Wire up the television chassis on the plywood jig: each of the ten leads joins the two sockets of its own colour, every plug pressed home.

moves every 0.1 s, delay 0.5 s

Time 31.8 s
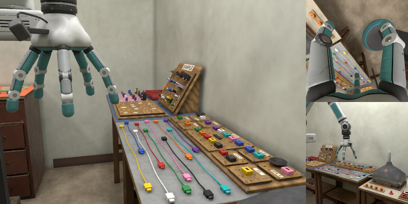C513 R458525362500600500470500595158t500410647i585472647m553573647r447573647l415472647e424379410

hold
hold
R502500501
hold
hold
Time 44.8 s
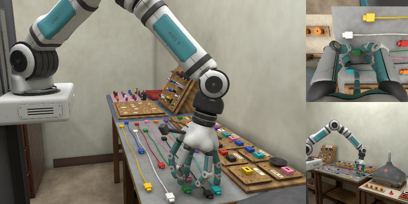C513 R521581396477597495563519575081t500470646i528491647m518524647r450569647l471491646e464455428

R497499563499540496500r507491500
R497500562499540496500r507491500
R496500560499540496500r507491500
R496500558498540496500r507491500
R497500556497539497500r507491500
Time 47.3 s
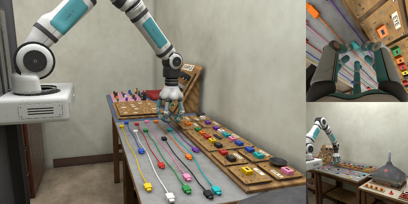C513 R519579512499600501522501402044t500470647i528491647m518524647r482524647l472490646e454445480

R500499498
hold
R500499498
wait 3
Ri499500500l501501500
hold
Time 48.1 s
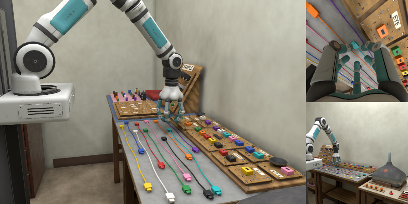C513 R519579512499600501522501402044t500470647i528491647m518524647r482524647l472491646e454445480

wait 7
R498507498501502499500
R497515496501504499500
R497519496500504500500
R498518497
R498515498501501499500
R499511499
R499507499500500500500
R499505499t500499500
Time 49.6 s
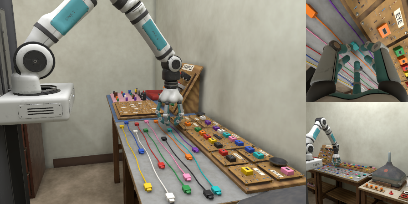C513 R519583511500600501518501402044t500470647i527491647m518524647r482524647l473491646e456447480

hold
hold
Ri490503500l509503501
Rt500501501i489504499l512504499
Ri481506490l519506490
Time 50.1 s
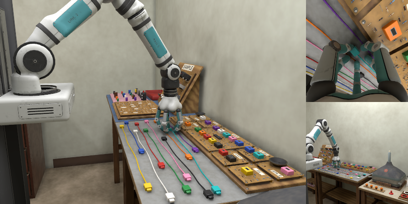C513 R518590511500600502517501401045t500469647i527491647m518524647r482524647l473491646e459450481

Rt500502500i481506489r499500500l519507490
Ri482506488l518507489
Ri482504487l518505488
Rt500499500l519503488
Ri483501488
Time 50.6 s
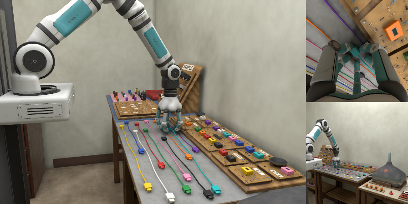C513 R518590511499600501517502401045t500470647i517495645m518524647r483525647l481493646e459450481

Ri483500489l518501488
hold
hold
R502491491
R504483484
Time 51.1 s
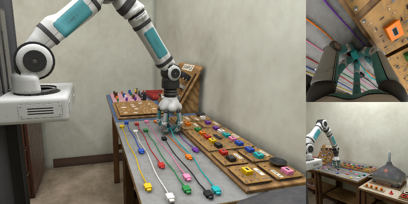C513 R518590511500600501517501401044t500470647i513499641m518524647r482524646l484498643e459450482

R503486487
R500494495
hold
hold
hold
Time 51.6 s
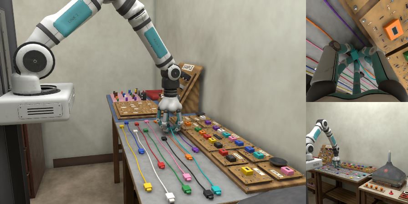C513 R519587508500600501517501401045t500470647i513499641m518524647r482524647l484498642e457448479

Rt500514501m494492501r506492501
Rt500522496m491488497r509488497
Rt500529487m488484490r512484490
Rt500533478m488484489r512484489
Rt500534472i483497490m489484488r511484488l518497490
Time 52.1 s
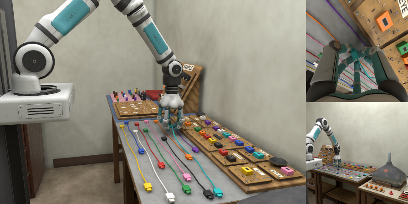C513 R519586507500600501517501401045t500470647i513499641m518524647r482525647l484498642e457447478

Rt500530470m491484487r510484487
Rt500529471m493483487r508484487
hold
hold
hold
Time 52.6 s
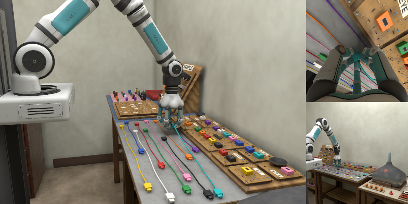C513 R519586507500600501517501401010t500491642i513501640m507514642r493513642l484501641e457447478

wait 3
R499490499
R501479498500498500500
R510469494498486499500
R521466490497473499500
R530474486496465498500
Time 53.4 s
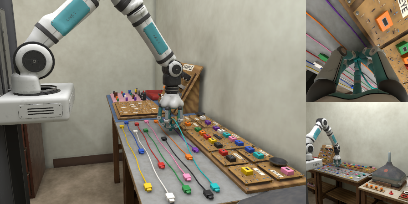C513 R519586507500600501517501401009t500492641i513502640m507514642r493513641l484501641e457447478

R536486483495462497500
R538494483495460497500
R538497483496460496500
R537499483497460495500
R537499482498460495500
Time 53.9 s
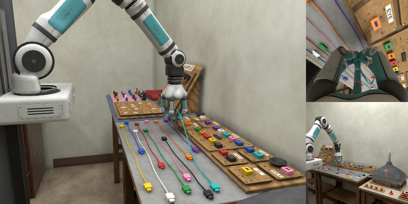C513 R528572503502600498550497413009t500492641i513502640m507514642r493513641l484501641e454443475

R539499482499461495500
R540499481499462494500
R542502480500467494500
R543506480500474496500
R532511485500485498500
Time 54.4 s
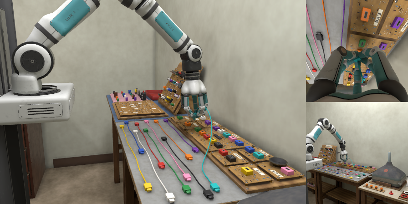C513 R549570493513599496595487472009t500492641i513502640m507514642r493513641l484501641e461449472

R516513492
R505508497500499499500
hold
R499499499
hold
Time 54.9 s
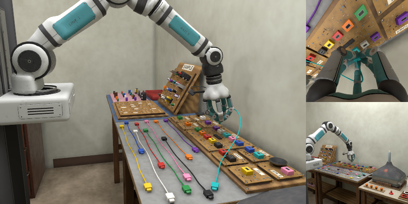C513 R570573484519598504595480523009t500492641i513502640m507514642r493513641l484501641e472460466

hold
R500504499500500499500
R501508499499500498500
R500509499
R500507500
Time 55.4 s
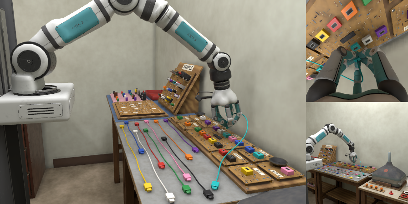C513 R573576483520598505595479525009t500492641i513502640m507514642r493513641l484501641e474462466

R499506500
R499504500
R499504499
R499505499
R499505499
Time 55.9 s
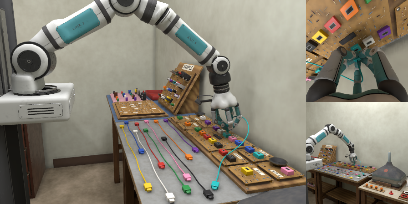C513 R573580483522598504594478525009t500492641i513502640m507514642r493513641l484501641e475463466

hold
hold
R499494499
R498485499501500501500
R499485499
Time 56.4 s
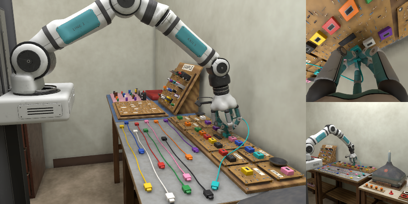C513 R573581483522597504594478525009t500493640i513502640m507514641r493514641l484502640e475464466

hold
R499498499
hold
hold
R499503499500500499500
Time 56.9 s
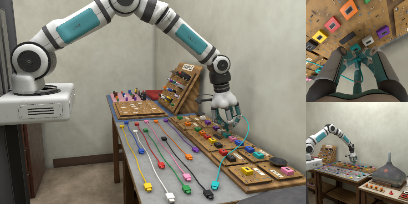C513 R573577483521598505594478525010t500493640i513502640m507514642r493514641l484502640e474462466

R499507499501500498500
R499507499501500498500
R500506499
R500505500
R500504500
R500503500
R500504499
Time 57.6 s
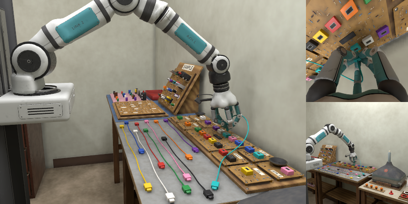C513 R573579483523597505594476525010t500493640i513502640m507514642r493514641l484502640e474462466

R500504499
hold
hold
hold
R501500500
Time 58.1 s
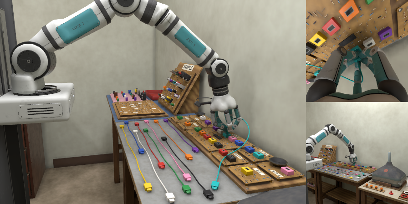C513 R573581483523597505594476525010t500493640i513502640m507514642r493514641l484502640e475463466

R501498500
R501498501
R500498501
R499498500
R498498500
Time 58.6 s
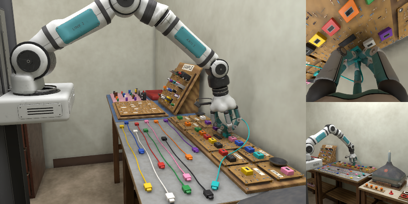C513 R573581483523597505594476525010t500493640i513502640m507514642r493514641l484502640e475464466

R498498498
R499498497
R500498497
R501498497
R502498498
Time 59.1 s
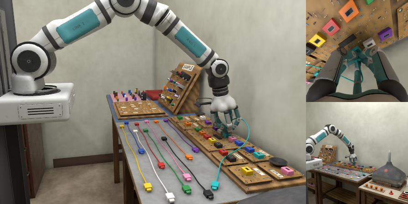C513 R573581483523597505594476525010t500493640i513502640m507514642r493514641l484502640e475463466

R503498499
R502498500
R502499501
R501499500
R500500499
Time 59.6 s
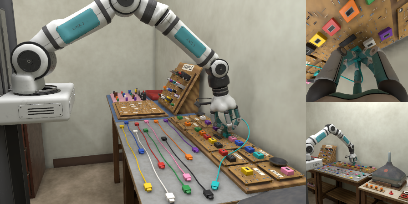C513 R573581483523597505594476525010t500493640i513502640m507514642r493514641l484502640e475463466

hold
R500500499
hold
hold
hold
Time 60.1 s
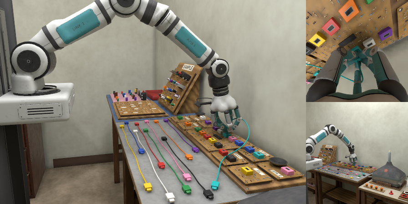C513 R573581483523597505594476525010t500493640i513502640m507514642r493514641l484502640e475464466

Rt500502499i492496498m497491496r503492496l509496497
Rt500512491i476501485m487477482r513478483l526500484
Rt500522481i465505470m480468466r520468467l537502469
Rt500525479i465506468l537504468
R500502499
R500504499m481471468r519472469
R500506499
R501508499
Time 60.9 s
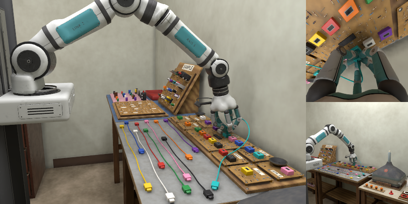C513 R573581483523597505594476525009t500490642i513501640m506512641r494512641l485500641e475463466

R501510499
R500511499
R500511499
R500513499
R500515499
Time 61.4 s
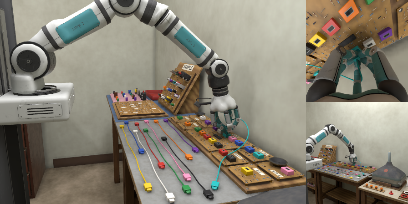C513 R573581483524597505594476525007t500490642i513501640m506510641r494510640l485500641e475464466

R500518499
R500520499
R500522499
R500525499
R502502500500500500500
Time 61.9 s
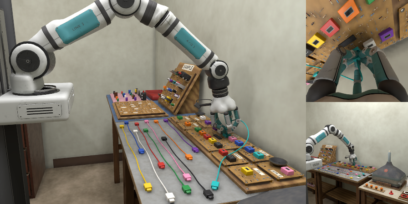C513 R573582483524597505594475525007t500490642i513501640m506511641r495510640l485500640e476465466

R501501499500500501500
hold
hold
hold
hold
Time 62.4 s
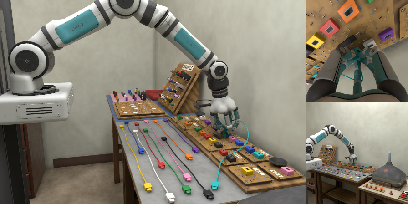C513 R573583483525597505594475525007t500491641i513502640m506511641r495511640l485501640e475465466

R499499499500500500500
hold
hold
hold
hold
Rt500523481i468506472m482473471r517474472l534505472
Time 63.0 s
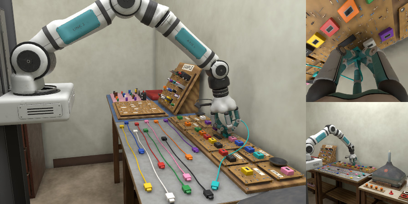C513 R573582483523597505594476525007t500490641i513501640m506511641r495511641l485500640e475464466

Rt500509493i482502488m491485487r508486488l519502488
Rt500489502i505495502m505504501r494505502l497496502
Rt500480505i516492506m512514505r488514506l486492506
Rt500479505i518490506m513515505r486516506l484491506
Rt500487504i515491505m510513505l486491505
Rt500496501i505495502m504505502r496505502l495496502
hold
Rt500501500m499499500
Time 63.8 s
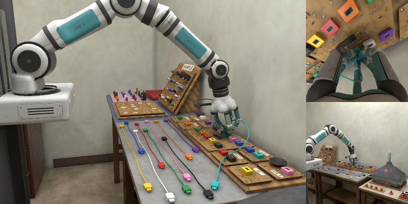C513 R573582483523597505594476525013t500485642i515499641m508512642r493512641l483499641e475464466

hold
Rr501499500
R499503499i502498502
Rl498499501
hold
R499501499
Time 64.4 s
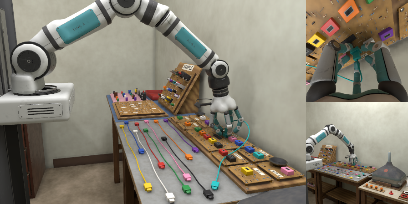C513 R573582483523597505594476525045t500469647i528491646m518525647r482524647l472491646e475464466

R499498499
R499494499i504497501
R499488499
R497482499i501500500l500500499
R491479497i499501499l501501499
R478479493i498502499r500501499
R461479486500498500500
R454485472500493502500r500501500
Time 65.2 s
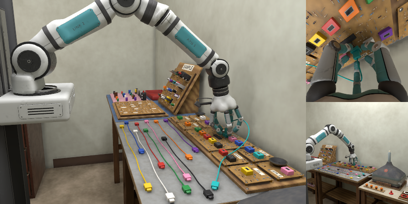C513 R573579483523597505594476525045t500469647i531489648m518525647r482524647l470490647e474463466

R463495453499486504500
R477503440498480506500
R486506434497477507500
R489506433496475507500
R489505433495474506500
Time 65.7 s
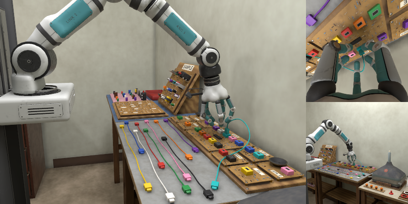C513 R556569474522597506592477532045t500469647i529491647m518525647r482525646l471491646e463448462

R489505434495474505500
R489505434494475505500
R489506434494477504500
R489507436495481503500
R491508445496486502500
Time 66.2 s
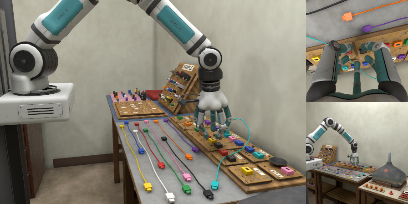C513 R549572442508599507573489567045t500469647i529491647m518525647r482525647l471491646e463448447

R494510463497493501500
R496509481
R498504494
R499500499
hold
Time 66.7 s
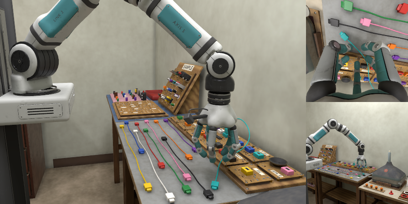C513 R542576407500600501542499591045t500469647i529491647m518525647r482525647l471491646e464453433

hold
hold
hold
hold
R499499501
R499499502
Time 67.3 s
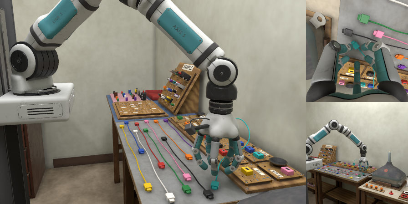C513 R541579402500600499541501591045t500469647i529491647m518525647r482525647l471491646e465455431

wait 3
R499506500500498500500
R499514501500497500500
R500517501500497500500
R500516501
R499514500
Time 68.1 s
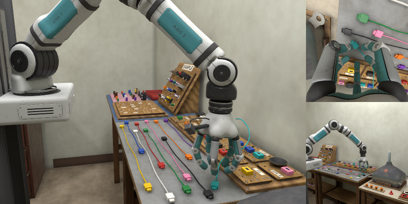C513 R541579402500600499541501591045t500469647i529491647m518525647r482525647l471491646e465455431

R498511500
R499507500
R499505500
hold
hold
